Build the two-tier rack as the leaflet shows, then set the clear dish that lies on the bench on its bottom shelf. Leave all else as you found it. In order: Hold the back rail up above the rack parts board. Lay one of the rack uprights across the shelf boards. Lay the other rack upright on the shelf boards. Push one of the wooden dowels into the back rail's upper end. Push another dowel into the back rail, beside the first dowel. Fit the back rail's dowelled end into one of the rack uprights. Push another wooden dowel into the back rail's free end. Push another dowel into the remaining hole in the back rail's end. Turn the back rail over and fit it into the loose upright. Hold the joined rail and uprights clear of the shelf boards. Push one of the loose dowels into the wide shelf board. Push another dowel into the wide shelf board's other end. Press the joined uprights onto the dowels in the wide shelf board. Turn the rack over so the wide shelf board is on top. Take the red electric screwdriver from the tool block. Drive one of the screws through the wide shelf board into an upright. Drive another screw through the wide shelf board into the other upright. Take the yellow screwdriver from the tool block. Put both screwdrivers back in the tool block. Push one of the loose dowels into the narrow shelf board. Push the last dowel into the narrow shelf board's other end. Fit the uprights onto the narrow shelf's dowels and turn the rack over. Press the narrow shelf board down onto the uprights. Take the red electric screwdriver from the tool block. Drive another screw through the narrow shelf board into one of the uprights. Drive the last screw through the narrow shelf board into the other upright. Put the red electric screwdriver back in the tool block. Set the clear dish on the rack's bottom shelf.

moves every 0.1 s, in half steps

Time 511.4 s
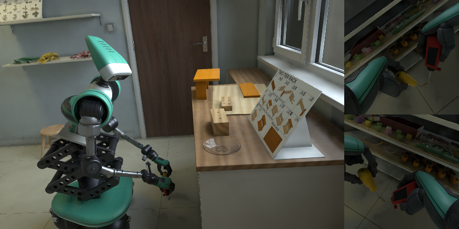C520 R471747593502592540600495506032t497521622i524565624m507572625r488577622l473568609e382662537 L470743620512597479404517524016t515470624i524436626m505442624r490457556l478458550e376661672

R498472501 L500472500
R501474502 L500474500
R500476500 L500476500
R500476500 L499480498
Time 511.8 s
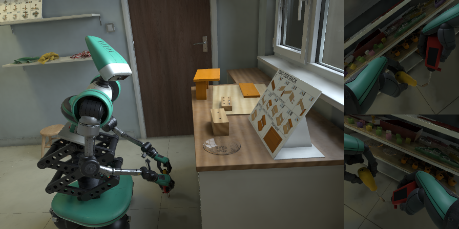C520 R471742594502592540600495506032t497521622i524565624m507572625r488577622l473568609e380661537 L471738620512597479404517524016t515470624i524436626m505442624r490457556l478458550e374661673

R500478500 L499480498
R500482500 L500484500
R500490500
L500496500
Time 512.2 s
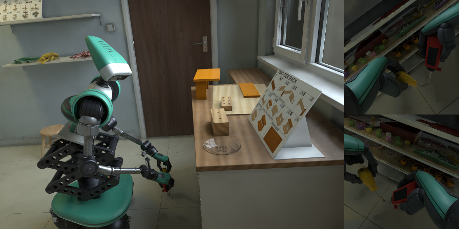C520 R471739594502592540600495506032t497521622i524565624m507572625r488577622l473568609e378661536 L470736620512597479404517524016t515470624i524436626m505442624r490457556l478458550e373660674

hold
hold
hold
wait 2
R503488500 L503490500497500500500
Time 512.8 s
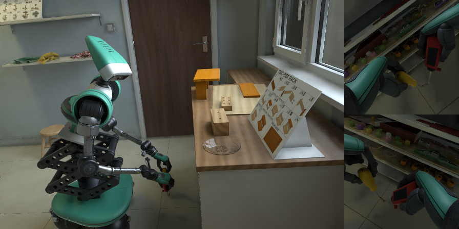C520 R471739594502592540600495506032t497521622i524565624m507572625r488577622l473568609e378661536 L470736620512597479404517524016t515470624i524436626m505442624r490457556l478458550e373660674

R506478501e502500490 L506478501
R508468501e506498482 L508470501
R508466501e505498483 L510468500498500501500
R511460501 L510464500
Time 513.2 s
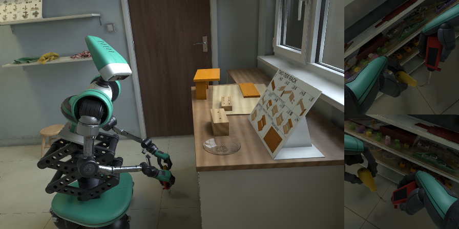C520 R473734594502592540600495506032t497521622i524565624m507572625r488577622l473568609e379661534 L472730620512597478404517524016t515470624i524436626m505442624r490457556l478458550e373660676

R510462502 L510462500
R511460501 L511460501
R511460501 L511462501
R511460501 L511462501
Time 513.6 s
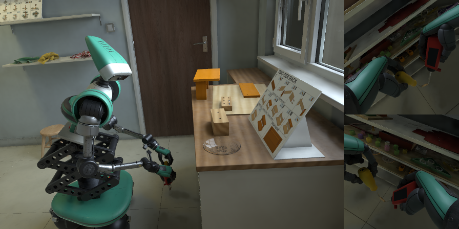C520 R475726594502592540600495506032t497521622i524565624m507572625r488577622l473568609e379660533 L474722620511597478404517524016t515470624i524436626m504442624r490457556l478458550e374659678

R511460501 L511462501
R511460501t520549480 L511460501
R511460501 L508462501
R511460501 L510462500497500500500
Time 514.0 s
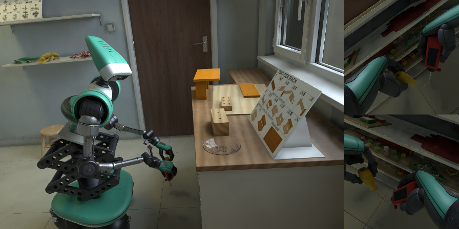C520 R477718594502592540600495506032t497521622i524565624m507572625r488577622l473568609e379660532 L476714621511597478404517524016t515470624i524436626m504442624r490457556l478458550e375659679

R511460501 L511462501
R511460501 L511460501
R511460501 L510462500
R508460501 L510462500
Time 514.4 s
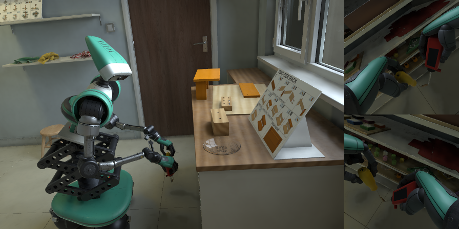C520 R480710594502592540600495506032t497521622i524565624m507572625r488577622l473568609e380661532 L479706621512597477404517524016t515470624i524436626m504442624r490457556l478458550e376659681

R508460501 L508462501
R510460502 L508460501
R510460502 L508460501
R508460501t521548480i496476489r501493499 L508462501
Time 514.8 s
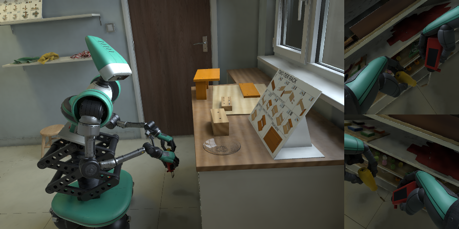C520 R482702595502592539600495506032t497521622i524565624m507572625r488577622l473568609e382661532 L481698621512597477404517524016t515470624i524436626m504442624r490457556l478458550e379659682

R508458501 L507462499
R508458501 L507460499
R507458502 L506460501498500501500
R506460501 L506460501
